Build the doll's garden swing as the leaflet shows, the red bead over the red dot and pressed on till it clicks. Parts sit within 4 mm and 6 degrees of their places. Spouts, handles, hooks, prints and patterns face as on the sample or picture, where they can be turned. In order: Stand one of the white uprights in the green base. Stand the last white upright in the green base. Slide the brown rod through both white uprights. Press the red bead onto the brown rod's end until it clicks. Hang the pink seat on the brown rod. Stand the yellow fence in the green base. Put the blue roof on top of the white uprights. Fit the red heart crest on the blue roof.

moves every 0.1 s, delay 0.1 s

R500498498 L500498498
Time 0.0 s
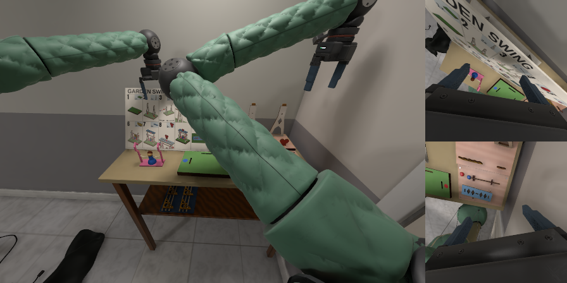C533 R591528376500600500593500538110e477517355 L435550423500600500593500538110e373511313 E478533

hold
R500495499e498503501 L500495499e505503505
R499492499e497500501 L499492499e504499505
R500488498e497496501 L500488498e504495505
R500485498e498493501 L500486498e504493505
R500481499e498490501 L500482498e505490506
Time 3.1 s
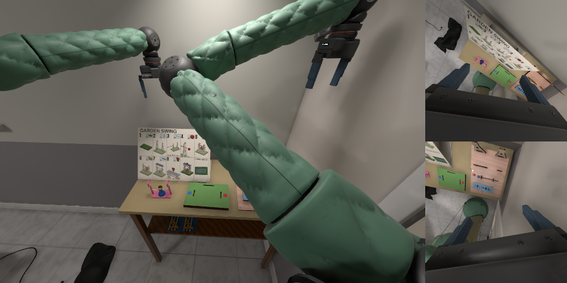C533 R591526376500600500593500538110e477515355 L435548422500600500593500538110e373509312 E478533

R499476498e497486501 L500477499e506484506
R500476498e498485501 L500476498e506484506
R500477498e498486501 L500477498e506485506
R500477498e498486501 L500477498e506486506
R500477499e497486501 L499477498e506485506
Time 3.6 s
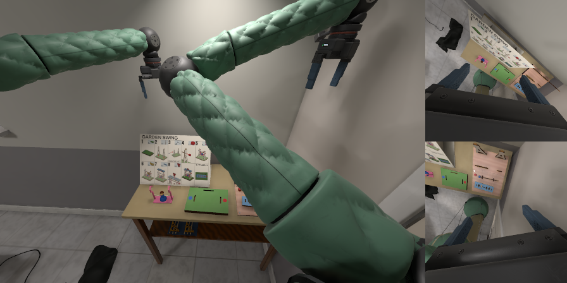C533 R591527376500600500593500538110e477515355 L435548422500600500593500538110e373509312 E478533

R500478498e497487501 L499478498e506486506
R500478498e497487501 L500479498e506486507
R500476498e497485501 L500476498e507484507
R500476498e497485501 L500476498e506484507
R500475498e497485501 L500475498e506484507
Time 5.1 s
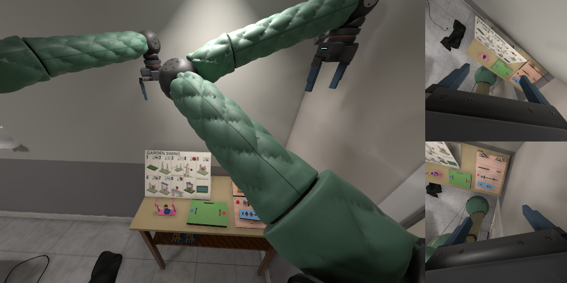C533 R591528375500600500593500538110e477517354 L435550422500600500593500538110e373511312 E478533

hold
hold
hold
B500503500
B501510499
L498498497 B501518498
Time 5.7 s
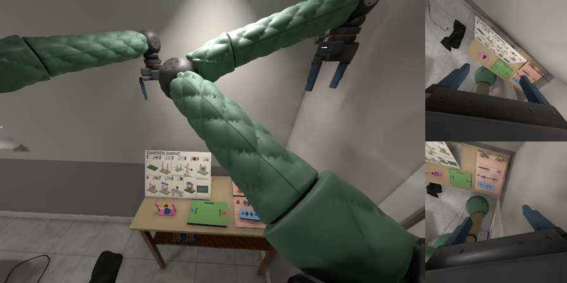C533 R591528375500600500593500538110e476517354 L435550422500600500593501538110e371511311 E478533

B501526498
B502533498
B503539497
R500498498 B503546496
B503551495
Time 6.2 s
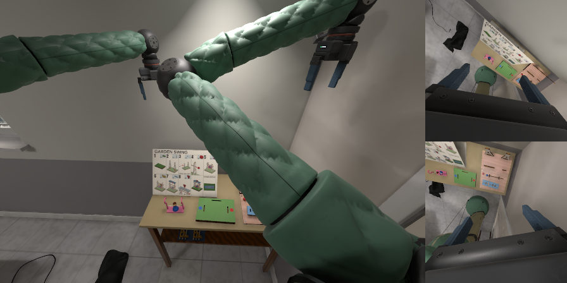C533 R590528375500600500593500538110e476517354 L434550422500600500593500538110e371511311 E478533

B503556495
B504558495
B504561496
B504562495
B504562495
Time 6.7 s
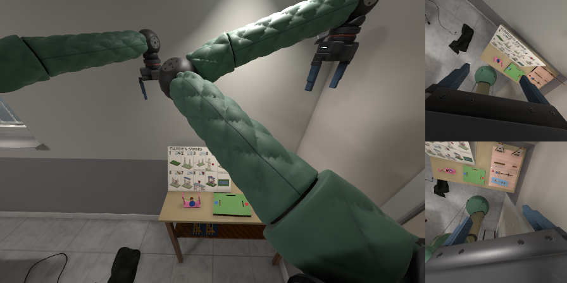C533 R591528375500600500593500538110e477517354 L435550422500600500593500538110e372511312 E478533

B504562495
B503559496
B503557496
B503552496
B503549496
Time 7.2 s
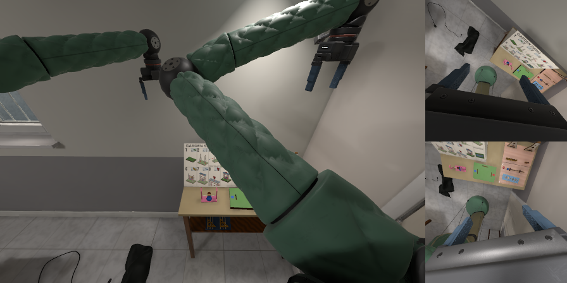C533 R591528375500600500593500538110e478517355 L435550422500600500593500538110e373511312 E478533

B503542497
B503535497
B502528498
B501521498
B501512499
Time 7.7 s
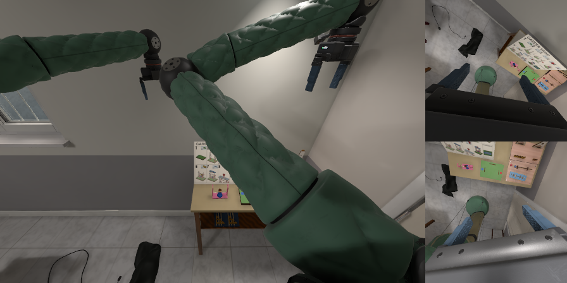C533 R592528376500600500593500538110e479517355 L436550422500600500593500538110e375511312 E478533

hold
hold
hold
hold
hold
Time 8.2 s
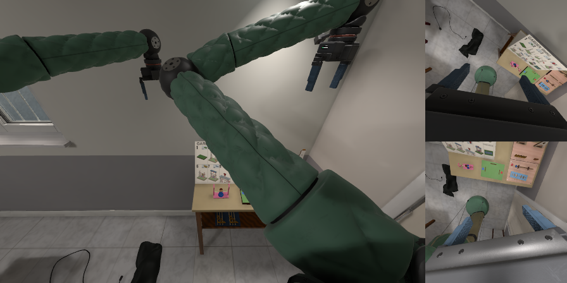C533 R591528375500600500593500538110e477517354 L435550422500600500593500538110e372511311 E478533

hold
hold
hold
R502500498
R503501498500500499500
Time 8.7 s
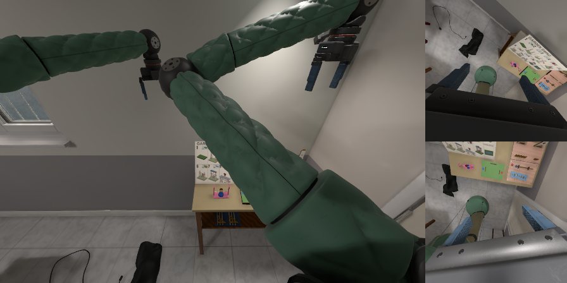C533 R591528375500600500593500538110e478517355 L435550422500600500593500538110e373511312 E478533

R504501497499501498500
R505502497499501497500
R506503497499501497500
R507503497498500496500
R508503496498501496500
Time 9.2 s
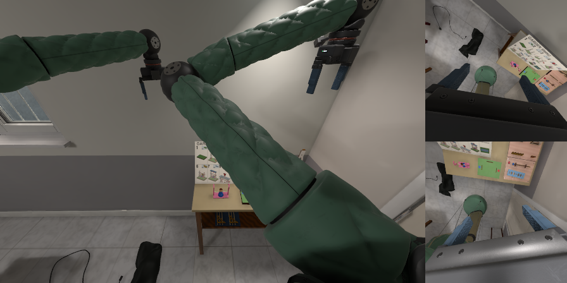C533 R594530375505600497593496537110e478520356 L435550422500600500593500538110e373511312 E478533

R509504496498501495500
R511505495497501494500
R512506495497501494500e501526508
R512506495497501494500e502528509
R513506494496501493500
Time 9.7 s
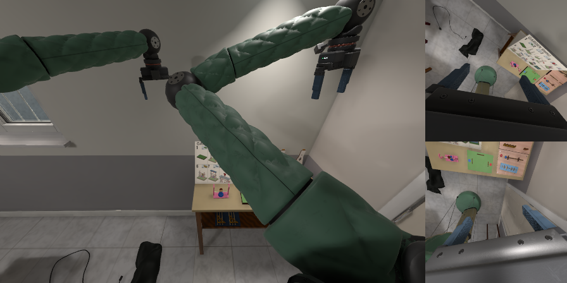C533 R600534373514599492593489535110e479528359 L435550422500600500593500538110e373511312 E478533

R515506493496501492500
R516506492496501491500 L499499497
R516505492495501491500
R516504492495501490500e504536508
R517504492494501489500e505539508
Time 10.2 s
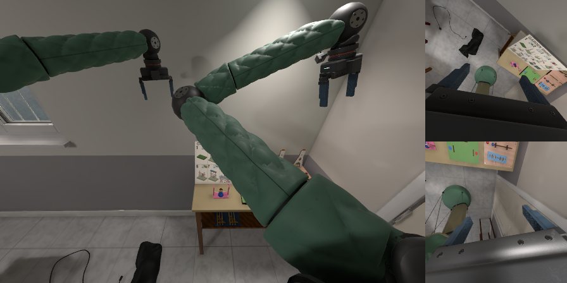C533 R608538371529594484591478535110e482540363 L435550422500600500593500538110e372511312 E478533

R518504491494501489500
R518503490494501489500
R519502489493501488500
R518501489492501488500e507542505
R518499488492501487500e507545504
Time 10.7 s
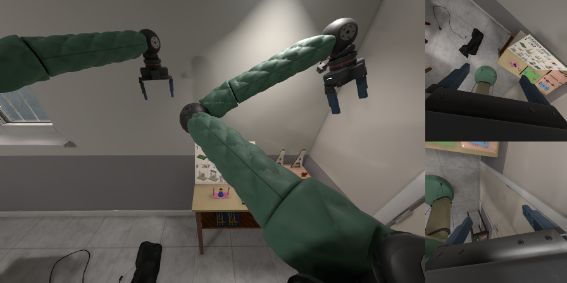C533 R618540366547584472586464537110e486556367 L435550422500600500593500538110e372511311 E478533

R518498489492500487500e509542503
R518496489491500486500e507545501
R516494489491500486500e508545500
R515492488490500485500e511547499
R514491489490500485500e510547497
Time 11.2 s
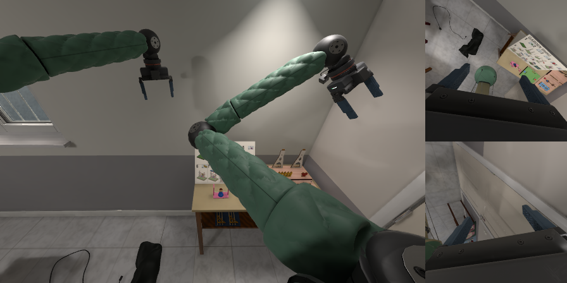C533 R627538361566564460575450544110e491575369 L435550422500600500593500538110e372511311 E478533

R513490490489499485500e513548496
R512487490488499485500
R510486491488499484500
R508484493488499484500
R506483494487499484500e518551490
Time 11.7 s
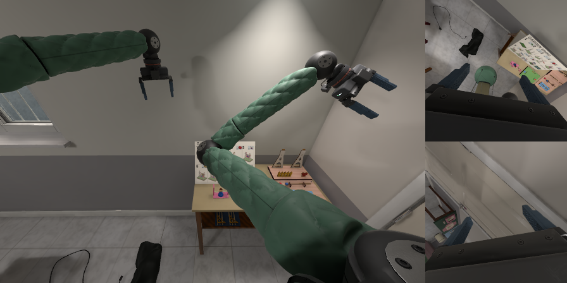C533 R633532358580534451559442557110e499597367 L435550422500600500593500538110e372511311 E478533

R504482496487499484500e519552488
R501481497486498483500e520552485
R498480499485498483500
R495480501485499483500
R492481504485499483500
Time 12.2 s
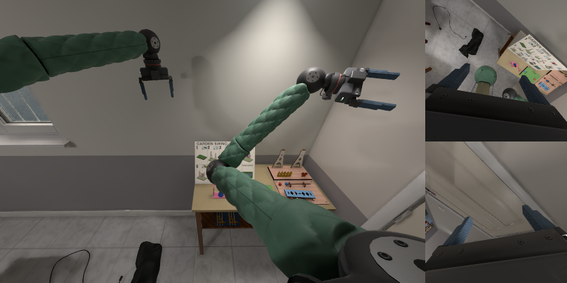C533 R633524358586496449540444573110e509620361 L435550422500600500593500538110e372511311 E478533

R489481506485498483500e525549479
R486481508484498483500e527549476
R484483510483498483500e527546475
R481484512483498483500e528545473
R477487515483498482500
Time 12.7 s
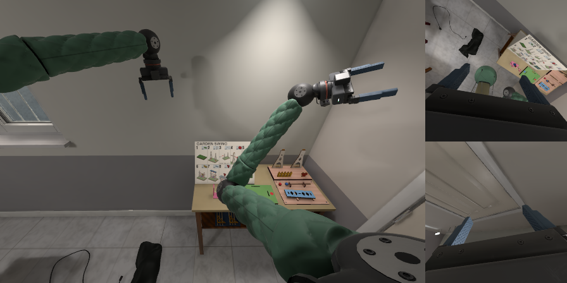C533 R625515364581457460522458588110e522642350 L435550422500600500593500538110e372511311 E478533

R475488517483498482500
R473492519482497483500
R470494521482497483500
R467498522482498482500
R465502523482498482500
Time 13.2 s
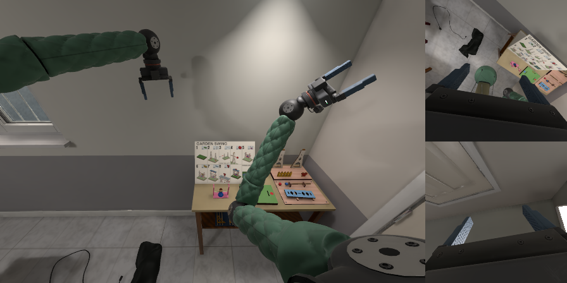C533 R611512375563424482508484598110e536661335 L434550422500600500593500538110e372511312 E478533

R464506523482498483500
R462510524482498483500
R461515524482498482500
R460519524482497482500
R461522522482497483500
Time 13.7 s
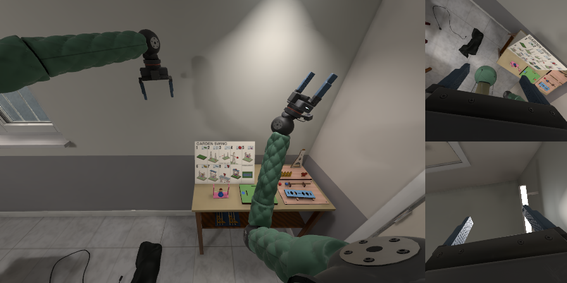C533 R591519389537408512504515599110e552675316 L434550422500600500593500538110e372511312 E478533

R458528522481497483500
R459531520482498483500
R459536519482497482500
R460539517483497483500
R461543515483497483500
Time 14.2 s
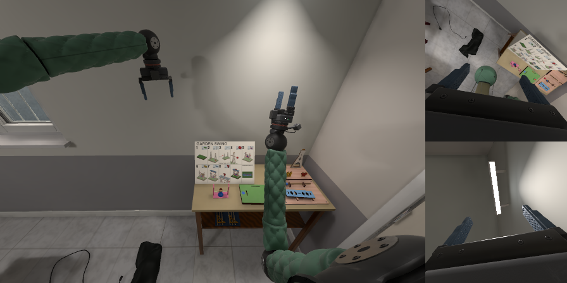C533 R570538400507410544509544589110e568684296 L434550422500600500593500538110e372511312 E478533

R462547512483497483500
R464550509483497483500
R465551506484497484500
R467553503484496484500
R469554500484496484500
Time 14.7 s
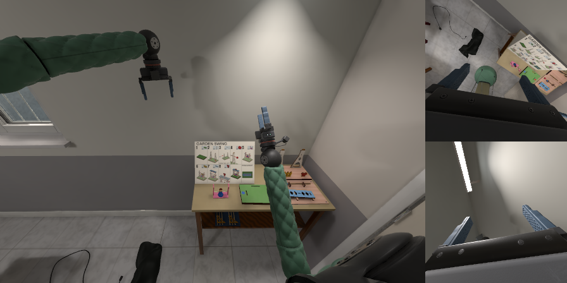C533 R551565406480429568521565573110e585686275 L434550422500600500593500538110e372512313 E478533

R472555497484497485500
R473556495485497485500
R475558492485496485500
R477558489485496485500
R480556486486496486500
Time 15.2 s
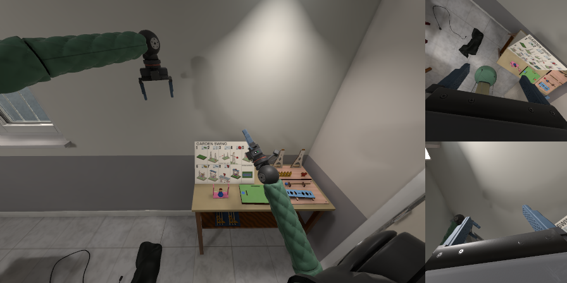C533 R538596403460458582536575556110e599684258 L434550423500600500593500538110e372512313 E478533

R482556483486496486500
R484555480487496487500
R486553478487496487500
R488551477487495488500
R489550476488495488500
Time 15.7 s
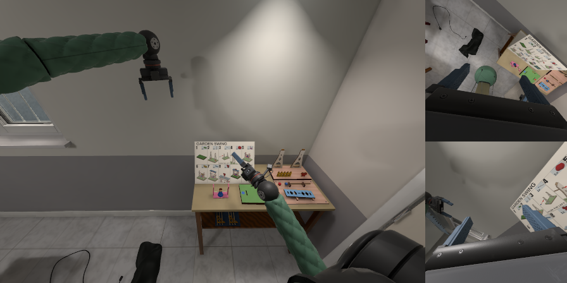C533 R530625394448489585550576540110e612679243 L434550423500600500593500538110e372512313 E478533

R491548475489496488500
R493545474489496489500
R494542473489496490500
R496541472490496490500
R497538472491496491500
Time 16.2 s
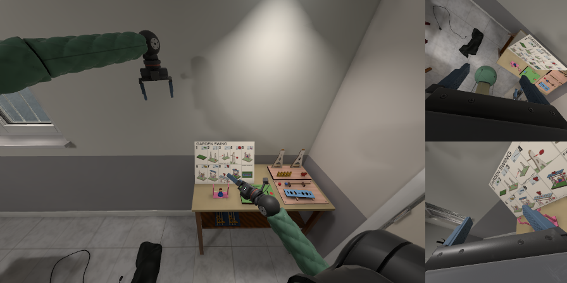C533 R527649381443516580562572530110e622672231 L434550423500600500593500538110e372512313 E478533

R498536471491496491500
R499532472491497491500
R500530473492497492500
R500528474492497493500
R500525475493497493500
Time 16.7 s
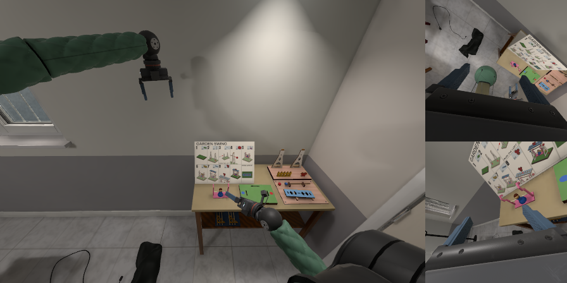C533 R527667367442536573571566523110e629666223 L434550423500600500593500538110e372512314 E478533

R501522476493497494500
R502520478494497494500
R502518479495497495500
R501516480495497495500
R501514482495498496500
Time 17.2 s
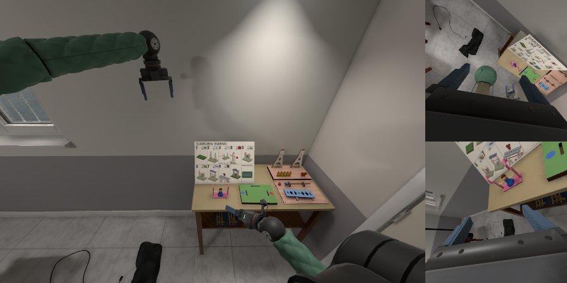C533 R528678356443549566576561520110e634661218 L434550423500600500593500538110e372512314 E478533

R501511485496499496500
R502509487497499497500
R501507489498498498500
R501506491498499498500
R500504493
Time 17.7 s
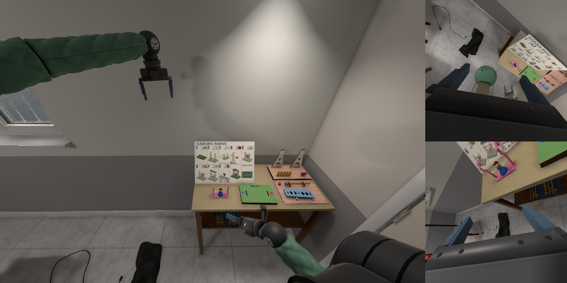C533 R529683350444556561579558519110e636658216 L434550423500600500593500538110e372512314 E478533

R500501495499499499500
hold
R500499498
hold
hold
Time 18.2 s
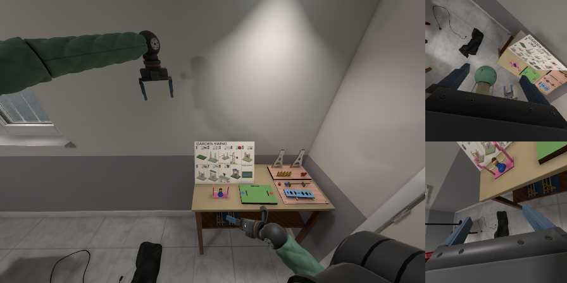C533 R529684349444557560579558519110e637657216 L434550423500600500593500538110e372512314 E478533

hold
hold
R499498498
R499497498
R499497498
R499498498
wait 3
B501497494
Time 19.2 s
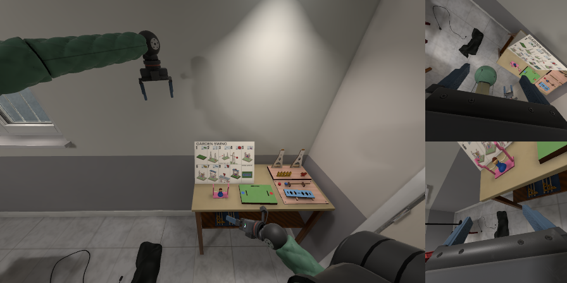C533 R528684348444557560579558519110e637657215 L434550423500600500593500538110e372512314 E478533

B503492483
B506486471
B508482461
B509476450
B510472441
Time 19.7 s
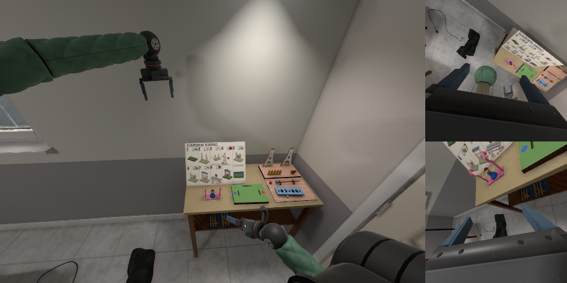C533 R529684349444557560579558519110e639657215 L434550424500600500593500538110e377512319 E478533

B512467433
B513465428
B513462422
B513461418
B514461419
